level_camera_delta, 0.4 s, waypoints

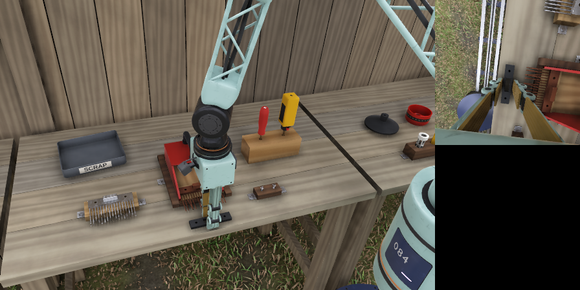R 6 799 706, 0 100 0, -31 0 95, 33. Base. Camera 825, 2 61 79, 100 -3 0

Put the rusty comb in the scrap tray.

R500486500500500500505 B500500500
